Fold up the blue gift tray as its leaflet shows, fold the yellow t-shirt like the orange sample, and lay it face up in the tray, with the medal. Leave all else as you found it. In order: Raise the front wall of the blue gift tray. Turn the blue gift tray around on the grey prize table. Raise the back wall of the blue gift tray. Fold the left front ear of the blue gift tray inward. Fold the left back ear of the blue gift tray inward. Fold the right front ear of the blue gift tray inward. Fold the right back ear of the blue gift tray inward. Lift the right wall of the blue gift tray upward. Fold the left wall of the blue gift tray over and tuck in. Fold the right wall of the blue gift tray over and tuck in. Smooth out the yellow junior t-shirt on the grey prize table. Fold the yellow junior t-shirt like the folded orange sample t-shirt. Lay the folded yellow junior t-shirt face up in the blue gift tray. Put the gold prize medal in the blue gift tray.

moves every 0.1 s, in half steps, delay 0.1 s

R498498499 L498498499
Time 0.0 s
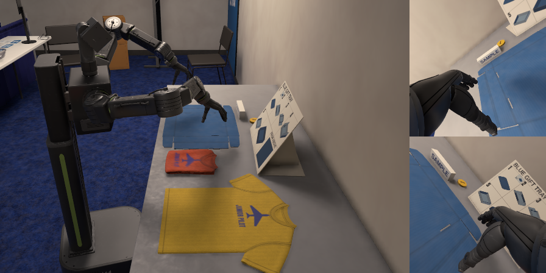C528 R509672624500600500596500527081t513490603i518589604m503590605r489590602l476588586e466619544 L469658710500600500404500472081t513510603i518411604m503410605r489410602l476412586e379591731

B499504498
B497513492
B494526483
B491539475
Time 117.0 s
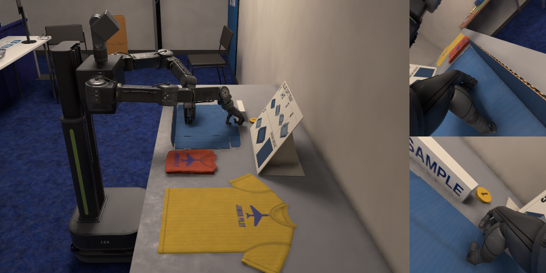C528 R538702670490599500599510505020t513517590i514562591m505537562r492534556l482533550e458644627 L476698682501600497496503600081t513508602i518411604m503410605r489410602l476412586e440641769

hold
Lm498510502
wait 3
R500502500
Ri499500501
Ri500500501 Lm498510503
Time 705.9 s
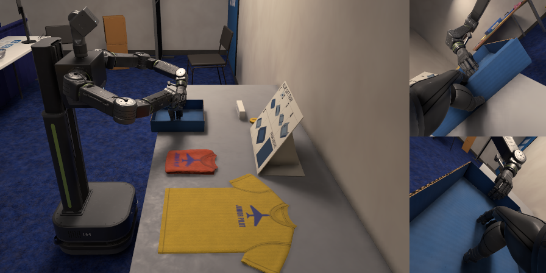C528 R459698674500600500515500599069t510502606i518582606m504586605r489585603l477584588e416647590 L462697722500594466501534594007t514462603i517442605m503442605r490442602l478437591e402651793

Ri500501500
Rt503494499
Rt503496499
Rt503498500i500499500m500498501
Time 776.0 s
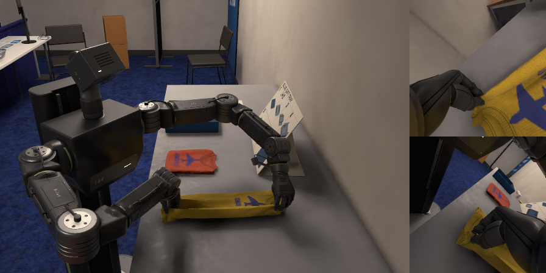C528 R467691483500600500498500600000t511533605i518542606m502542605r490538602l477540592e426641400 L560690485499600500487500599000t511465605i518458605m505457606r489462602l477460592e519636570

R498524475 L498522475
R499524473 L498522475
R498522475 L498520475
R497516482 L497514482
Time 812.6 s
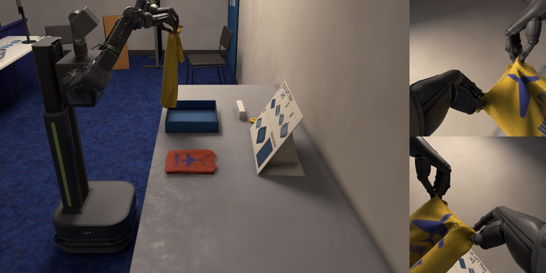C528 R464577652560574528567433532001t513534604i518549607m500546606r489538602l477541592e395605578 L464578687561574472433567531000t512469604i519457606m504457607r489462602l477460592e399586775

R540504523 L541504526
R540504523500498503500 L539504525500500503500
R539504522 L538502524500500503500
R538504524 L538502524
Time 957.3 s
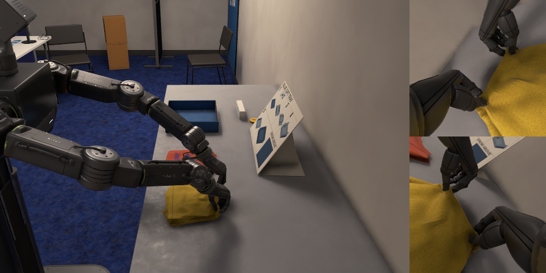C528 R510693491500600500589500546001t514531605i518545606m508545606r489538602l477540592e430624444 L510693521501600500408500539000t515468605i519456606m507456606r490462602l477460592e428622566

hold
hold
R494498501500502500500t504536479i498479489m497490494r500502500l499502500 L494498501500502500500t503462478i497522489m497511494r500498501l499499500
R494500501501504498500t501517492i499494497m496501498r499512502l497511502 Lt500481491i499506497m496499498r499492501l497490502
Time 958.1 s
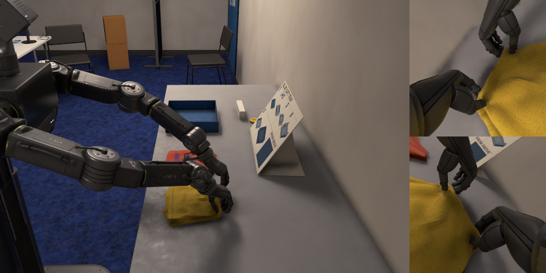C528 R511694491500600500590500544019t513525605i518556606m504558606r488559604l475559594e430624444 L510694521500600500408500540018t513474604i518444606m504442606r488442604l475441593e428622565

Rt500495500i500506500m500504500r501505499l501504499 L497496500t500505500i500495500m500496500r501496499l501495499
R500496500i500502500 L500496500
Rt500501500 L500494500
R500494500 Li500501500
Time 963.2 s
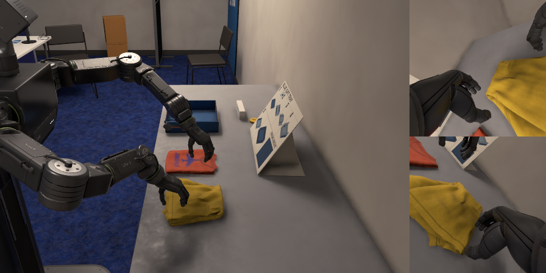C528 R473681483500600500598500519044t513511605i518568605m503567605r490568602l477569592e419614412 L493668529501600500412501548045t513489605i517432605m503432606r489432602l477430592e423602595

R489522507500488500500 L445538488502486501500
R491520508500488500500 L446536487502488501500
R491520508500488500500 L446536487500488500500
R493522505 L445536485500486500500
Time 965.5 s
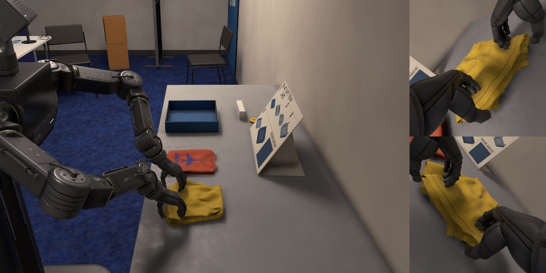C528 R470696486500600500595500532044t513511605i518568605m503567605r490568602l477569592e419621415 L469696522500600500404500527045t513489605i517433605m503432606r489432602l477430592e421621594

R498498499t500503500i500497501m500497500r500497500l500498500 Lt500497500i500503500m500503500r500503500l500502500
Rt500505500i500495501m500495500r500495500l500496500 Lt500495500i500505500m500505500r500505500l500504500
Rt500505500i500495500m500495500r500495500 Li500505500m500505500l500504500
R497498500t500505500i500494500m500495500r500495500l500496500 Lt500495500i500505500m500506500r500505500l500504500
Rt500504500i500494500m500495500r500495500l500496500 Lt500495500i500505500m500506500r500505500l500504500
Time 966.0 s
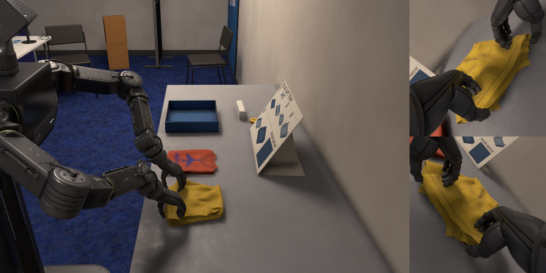C528 R471695485500600500595500532035t513515605i518563605m503562605r490563602l477566592e419621414 L469696522500600500404500527036t513485605i517437605m503437606r489436602l477434592e421621594

Rt500504500i500495500m500495500r500495500l500496500 Li500505500m500506500r500505500l500504500
R497498500t500504500i500494500m500495500r500495500l500496500 Lt500495500i500505500m500506500r500505500l500504500
Rt500504500i500494500m500495500r500495500l500496500 Lt500495500i500506500m500506500r500505500l500505500
Rt500505500i500494500m500495500r500495500l500496500 Lt500495500i500506500m500506500r500505500l500505500
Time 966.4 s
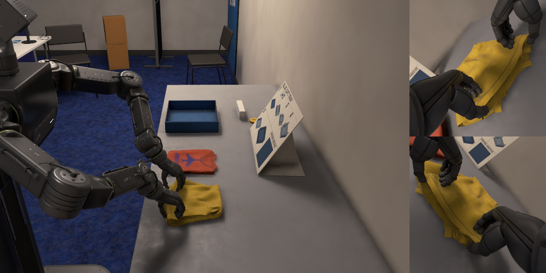C528 R470695485500600500595500532024t513520605i518556606m503556605r490557602l477561592e419621414 L469696522500600500404500527024t513480605i517443606m503444606r489443602l477439592e421621594

Rt500505500i500494500m500495500r500495500l500496500 Lt500495500i500506500m500506500r500505500l500505500
Rt500505500i500494500m500494500r500495500l500495500 Lt500495500i500506500m500506500r500505500l500505500
Rt500505500i500494500m500494500r500495500l499495500 Lt500494500i500506500m500506500r500505500l500506500
Rt500505500i500493500m500494500r500495500l500495500 Lt500494499i500507499m500506499r500505500l500506500
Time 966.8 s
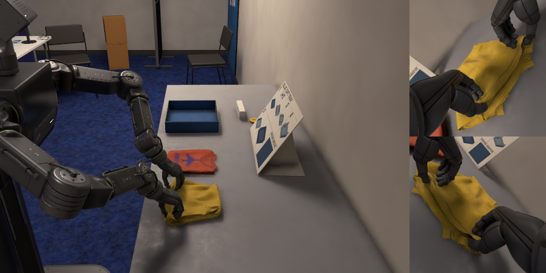C528 R470695485500600500595500532011t513526605i518549606m503550606r490551602l477555592e419621414 L469696522500600500404500527011t513474605i518450606m503451606r489449602l477445592e421621594

Rt500505500i500493499m500494500r500495500l500495500 Lt500494499i500507499m500507499r500505500l500506500
Rt500505499i500493498m500494499r500495500l500494500 Lt500495500i500506500m500506500r500505500l500506500
Rt500506499i500494498m500494499r500495500l500494500 Li500505500m500505500r500505500l500506500
Rt500506500m500494500r500495500l500494500 Lt500495500i500506499m500505500r500505500l500506500
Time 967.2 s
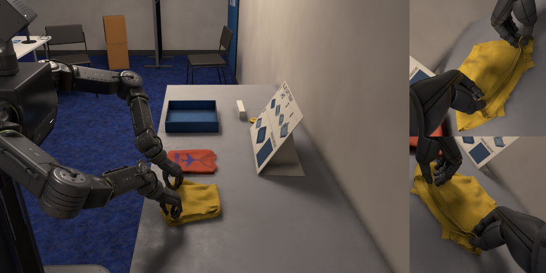C528 R470695485500600500595500532001t513530605i518542605m503544606r490545602l477550592e419621414 L469696522500600500404500527000t513469605i518455606m503457606r489454602l477452592e421621594

Rt500503500i499499500m500499500r500494500l500493500 Lt500492499i500506498r500505500l500506500
Rt501518493i498490496m501495497l500494500 Lt500493499i500504499m500503499r500505500
Rt504533483i497481491m501490494 Lt502479492i498511495m501507496
Rt506540475i497476487m501487493 Lt504466482i497519490m502511493
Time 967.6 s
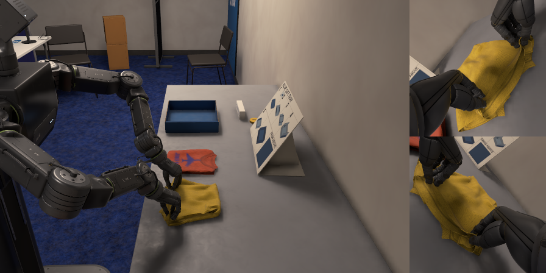C528 R470695485500600500595500532000t512531605i518543606m503541606r489539603l477542592e419621414 L469696522500600500404500527000t513469606i519457606m503459607r489460602l476459592e421621594

Lt506458473i496525486m502514491
Lt506459474
Rt506536477
hold
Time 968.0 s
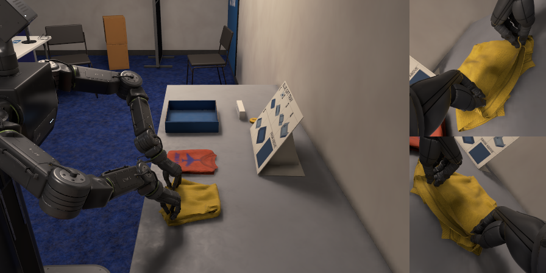C528 R470695485500600500595500532000t512535604i518541605m504541606r490538602l477540592e419621414 L469696522500600500404500527000t513467605i519457606m503461606r489462602l477460592e421621594

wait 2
R501488498 L502488501
R506476499502500501500 L504478501
R507468501t506536477 L507470501e507474501
R507466501e507478501 L508468499e507474501
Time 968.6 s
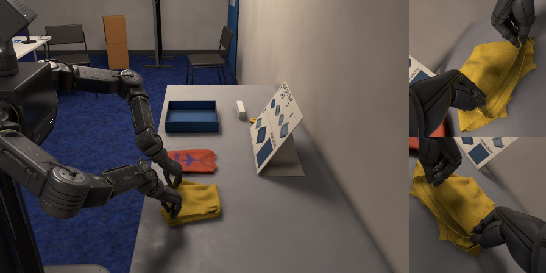C528 R471693485500600500595500532000t512535604i518541605m504541606r490538602l477540592e419620414 L470694522500600500404500527000t513467605i519457606m503461606r489462602l477460592e421620594

R507468501e507478501 L508466499
R507466501e506478499 L507466501
R507466501500502500500e506482502 L507466501
R507468501e504484501 L507468501
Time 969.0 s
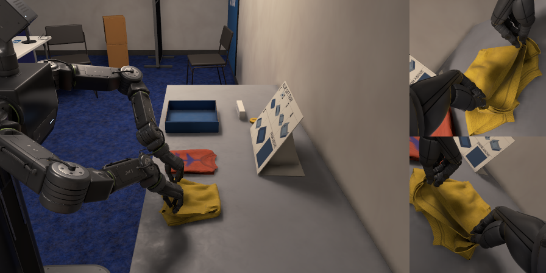C528 R473687485499600500595500532000t512535604i518541605m504541606r490538602l477540592e420616413 L471688522500600500404500527000t513467605i519457606m503461606r489462602l477460592e422615594

R504478501m501487492e503488500
R503488500 L502488501
hold
hold
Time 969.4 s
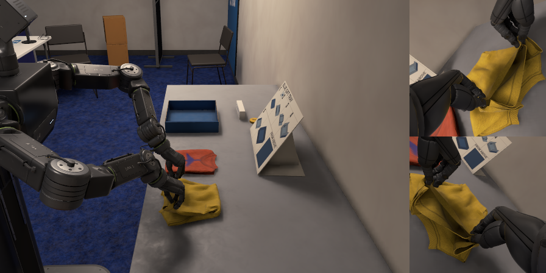C528 R474684485499600500595501531000t512536604i518541605m503541606r490538602l477540592e420614413 L472685523500600500404500527000t513467605i519457606m503461606r489462602l477460592e422613595

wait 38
R509484502 L510484500
R520470504 L522468502
R529458506 L530456504
R532456506 L532454506
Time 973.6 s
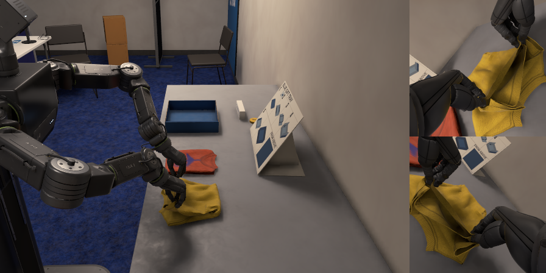C528 R476682486499600500595501531000t512536604i518541605m503541606r490538602l477540592e420613414 L474683523500600500404500527000t513467605i519457606m503461606r489462602l477460592e423612594

R530456507500500497500 L532454506
R533456507 L532454506501502498500
R535458505 L534456503
R539462504 L539460504e507474488
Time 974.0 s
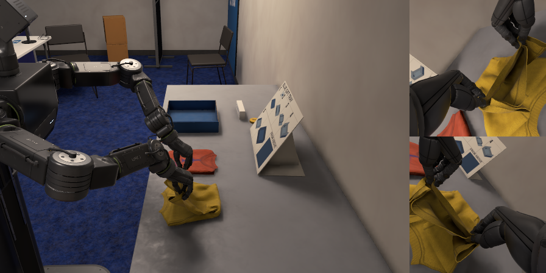C528 R481675487500600500595500531000t512536604i518541605m503541606r490538602l477540592e422610416 L480675524500600500404500527000t513467605i519457606m503461606r489462602l477460592e423608594

R540464502e516480524 L541464500
R543466502e513480521 L543466502
R544466500e517478527 L546466501
R540470502 L541468500
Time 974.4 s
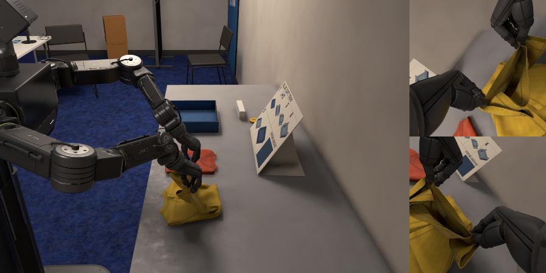C528 R489669487500600500595500531000t512536604i518541605m503541606r490538602l477540592e424606419 L487669524500600501404500528000t513467605i519457606m503461606r489462602l477460592e425603592

R527478502 L528476500
hold
hold
hold
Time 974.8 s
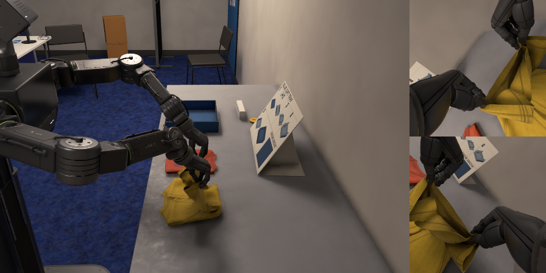C528 R495665488500600500595500531000t512536604i518541605m503541606r490538602l477540592e426604422 L493665524500600500404500528000t513467605i519457606m503461606r489462602l477460592e426602589

R498498499
hold
hold
hold
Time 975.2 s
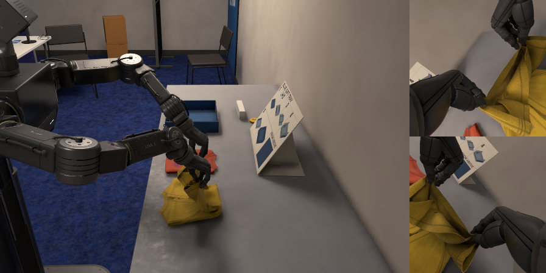C528 R495665487500600500595499531000t512536604i518541605m503541606r490538602l477540592e426604422 L493665524500600500404500528000t513467605i519457606m503461606r489462602l477460592e426602589

hold
B501500500
B506500500
B515500500
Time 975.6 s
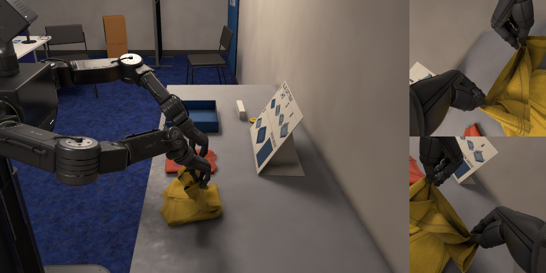C528 R495665487501600500595499531000t512536604i518541605m503541606r490538602l477540592e426604422 L493665524500600500404500528000t513467605i519457606m503461606r489462602l477460592e426602589

B526500499
R504504501499498502500 B535500499
B541500499
B546500499
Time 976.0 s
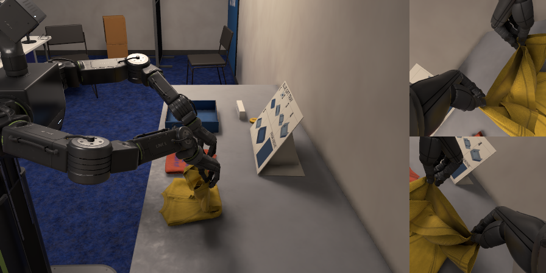C528 R507665487500600500595500531000t512536604i518541605m503541606r490538602l477540592e441604422 L506665524500600500404500528000t513467605i519457606m503461606r489462602l477460592e441602589

B548499499
B548499499
B545500499
B540500499
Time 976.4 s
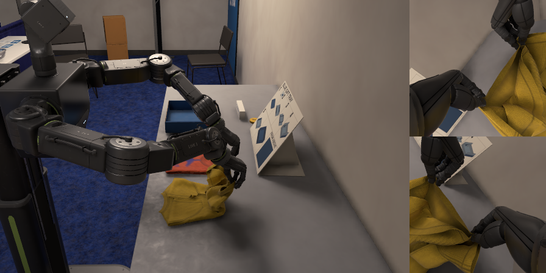C528 R525665487500600500595500531000t512536604i518541605m503541606r490538602l477540592e456604422 L524665524500600500404500528000t513467605i519457606m503461606r489462602l477460592e456602589

L496498502 B532500499
B523500499
B513500500
hold
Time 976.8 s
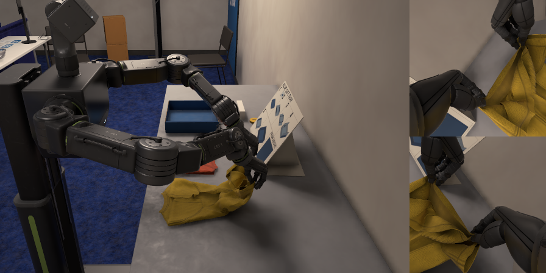C528 R540665487500600500595500531000t512536604i518541605m503541606r490538602l477540592e471604422 L539665524500600500404500528000t513467605i519457606m503461606r489462602l477460592e472601590

hold
hold
hold
hold
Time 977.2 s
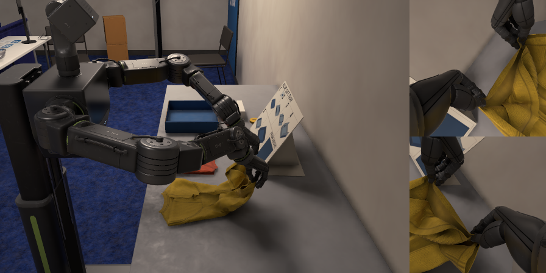C528 R539664487500600500595500531000t512536604i518541605m503541606r490538602l477540592e471604422 L538664524501600500404500528000t513467605i519457606m503461606r489462602l477460592e472601590

hold
hold
hold
hold
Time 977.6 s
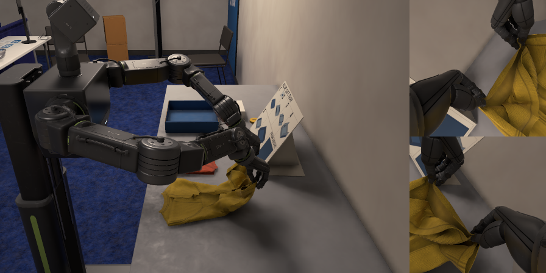C528 R540665487500600500595500531000t512536604i518541605m503541606r490538602l477540592e471604422 L539665524500600500404500528000t513467605i519457606m503461606r489462602l477460592e472602589

hold
hold
R509510502 L507512501
R519522503 L517522504
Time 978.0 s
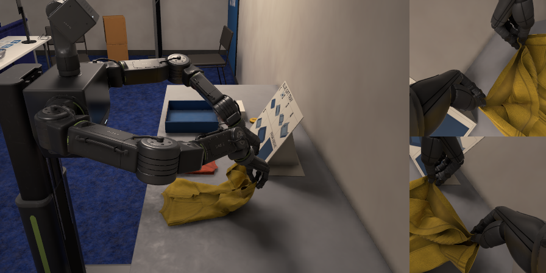C528 R540665487500600500595500531000t512536604i518541605m503541606r490538602l477540592e471604422 L539665524500600500404500528000t513467605i519457606m503461606r489462602l477460592e472602589

R526532503 L525532505
R527534505 L529534506500498500500
R529532503 L527534505
R527532505 L527532505
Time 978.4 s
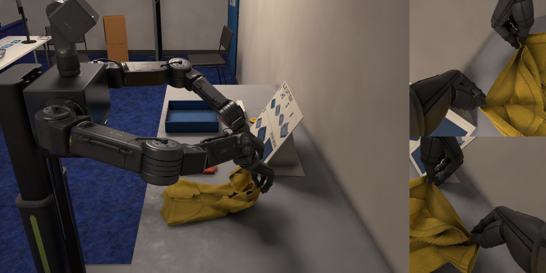C528 R545670488500600500595500531000t512536604i518541605m503541606r490538602l477540592e472607425 L544670525500600501404500528000t513467605i519457606m503461606r489462602l477460592e473605587

R529532503 L527532505
R527532505 L527532505498498499500
R526534503 L526534503
R524534502 L523534504
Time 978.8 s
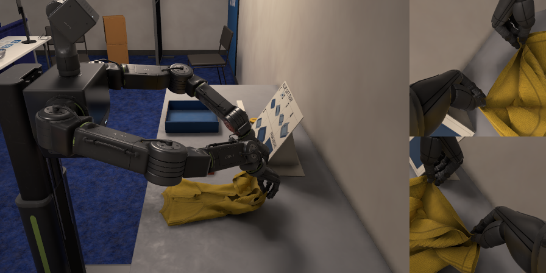C528 R550676488500600500595500531000t512536604i518541605m503541606r490538602l477540592e474611431 L549676525500600500404500527000t513467605i519457606m503461606r489462602l477460592e474609582

R523536501 L522536502
R521536499 L520538501
R518540500 L520538501
R518538500 L518538500
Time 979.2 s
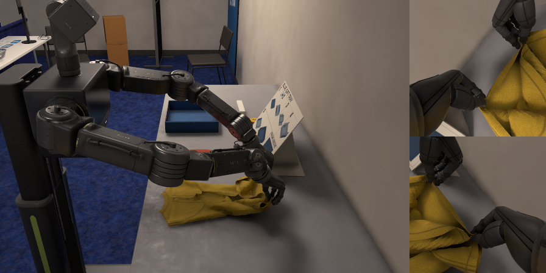C528 R555683489500600500595500531000t512536604i518541605m503541606r490538602l477540592e475615436 L553683525500600500404500527000t513467605i519457606m503461606r489462602l477460592e474614577

R518540500 L520538501
R520538501 L517540501
R519538503 L518538500
R517536501 L517536501
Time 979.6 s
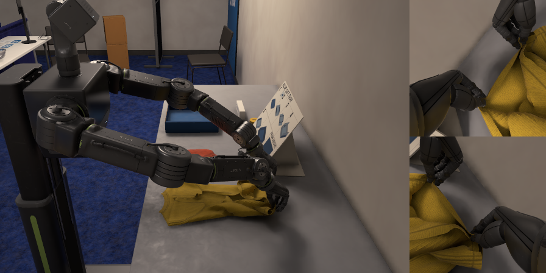C528 R559690489500600500595500531000t512536604i518541605m503541606r490538602l477540592e475621443 L557690526500600500404500527000t513467605i519457606m503461606r489462602l477460592e474620570

R510524500 L512524502
R503512500
L497502500
hold
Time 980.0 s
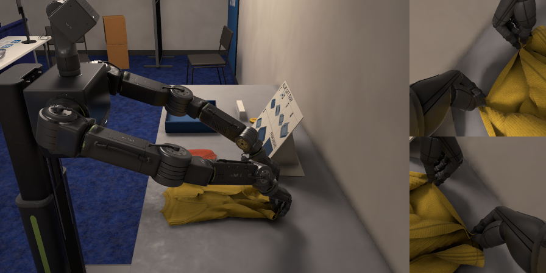C528 R561695489500600500595500531000t512536604i518541605m503541606r490538602l477540592e475625450 L560695526500600500404500527000t513467605i519457606m503461606r489462602l477460592e473625563

hold
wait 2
L493496502
R493496499 L490494502
hold
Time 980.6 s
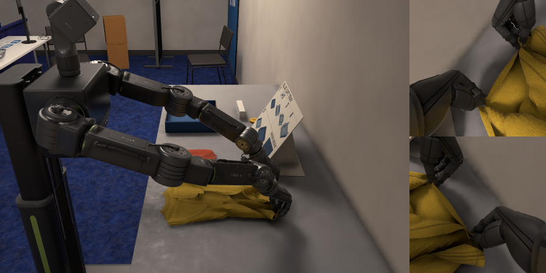C528 R561695489500600500595500531000t512536604i518541605m503541606r490538602l477540592e475625450 L560695526500600500404500527000t513467605i519457606m503461606r489462602l477460592e473625563

hold
hold
hold
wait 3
R497500500t505531481i497481490m501491494r499503500l499502500 L497502500t504464479i496521489m501509494r500497501l499498500
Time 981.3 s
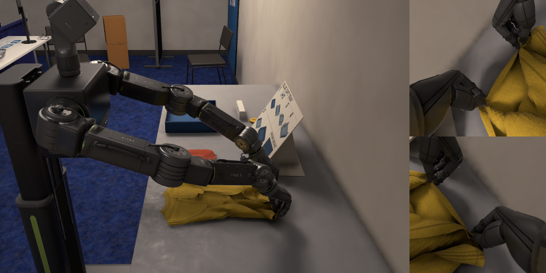C528 R561694489500600500595500531000t512536604i518541605m503541606r490538602l477540592e475625449 L559694526500600500404500527000t513467605i519457606m503461606r489462602l477460592e473624564

R497504500502500501500t502511494i499498498m500505499r499513502l497512502 L500506500502502501500t501485492i499503497m500494499r499487502l497490501
R500508500t500484501i500519501m499522501r498524501l498522501 L500508500t499513500i500483501m500478501r499476501l499476501
R500508500t500474501i500522500m499522500r500524500l501526499 L500506500t499522499i500480500m499472501r500475499l501475500
R500506500t501471501i499524499m499517499r501514499l502518498 L500506500t499526500i498477499m500478499l502482499
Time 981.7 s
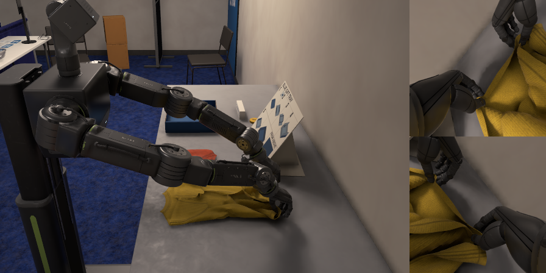C528 R561696489499600501595500531009t513531604i518551606m503554607r488555604l474556594e475626451 L560696526499600500404499528010t513470604i519449606m503447606r488445604l474444594e473625561

R500502500t500484500i499513499m500510499r502509499 L500504500t500515500i499487499m500490499r501491499
R500500500t500496500i499505500l501503499 L500500500t500505500m500498499l501496499
R500498500 L499498502i500499500
R500496500i500499500 L499496502t500499500
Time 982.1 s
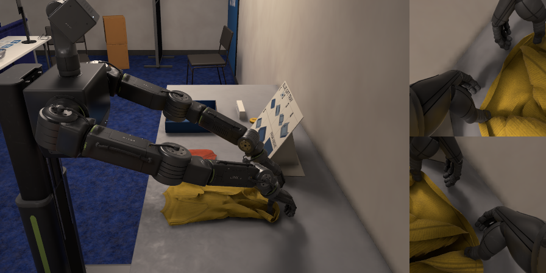C528 R562697489499600501595500531046t513510604i517568605m503568606r490567603l477569592e475627455 L561697526499600500404499528046t513490605i518432605m503432606r489432602l477431592e472627556

R500494500
R499492502 L497492500
R498490499 L496488502
R497484500 L494482501e506492515
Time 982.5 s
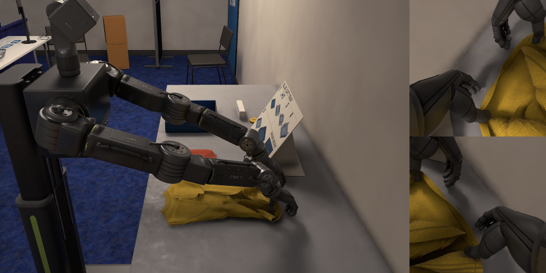C528 R563696489499600501595500531044t513511605i517567605m503568606r490568603l477569591e475627457 L562696526500600500404499528045t513489605i518432605m503432605r489432602l477430592e472627551

R494474501 L494474501e509486546
R492452501 L490454502e516470578
R486436498e510456441 L486436501
R486446498 L485446503
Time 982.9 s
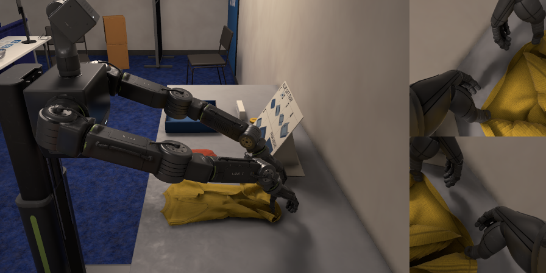C528 R563690489500600500595500531044t513511605i517567605m503568606r490568603l477569591e476623451 L562690526500600501404500528045t513489605i518432605m503432605r489432602l477430592e474622561

hold
hold
hold
hold
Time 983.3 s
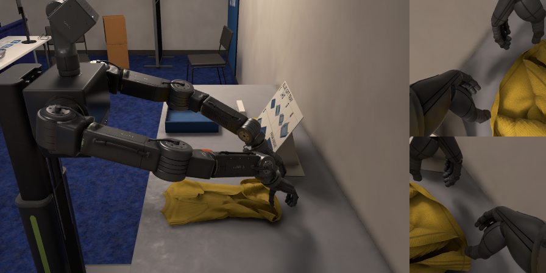C528 R562686489500600500595500531044t513511605i517567605m503568606r490568603l477569591e476620448 L561686526500600501404499528045t513489605i518432605m503432605r489432602l477430592e475620565

R494498501 L494496501
hold
hold
hold
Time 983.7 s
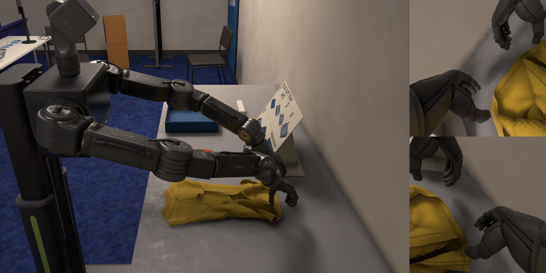C528 R562686489500600500595500531044t513511605i517567605m503568606r490568603l477569591e476620448 L561686526500600501404499528045t513489605i518432605m503432605r489432602l477430592e475620565

hold
R469484487500490500500 L491494495498504499500
R444472474500480500500 L488488490498510499500
R421462460498474499500 L484482484500514500500
R414460457500472500500 L483482480500516500500
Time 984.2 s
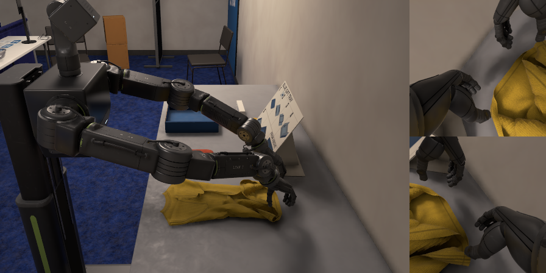C528 R557684486500600500593500538044t513511605i517567605m503568606r490568603l477569591e474616435 L561685525500600500405500531045t513489605i518432605m503432605r489432602l477430592e475619567

R412460458500472500500e463470397 L484482482500516500500
R415462461502472501500e462468408 L486484483498518499500
R416464464502472501500e458472416 L487484484498518499500
R413468467500472503500 L486484483500516500500
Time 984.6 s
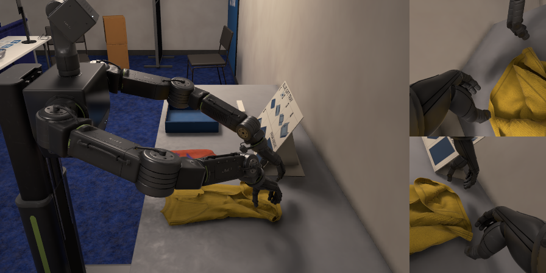C528 R545678480501600500586499550044t513511605i517567605m503568606r490568603l477569591e469612421 L559683522500600500408500539045t513489605i518432605m503432605r489432602l477430592e475618568

R409476479500472503500 L486482483500516500500
R404486493500472503500 L486482483500516500500
R401496503499472502500 L484484484500516500500
R400500508499472502500 L484484484499516502500
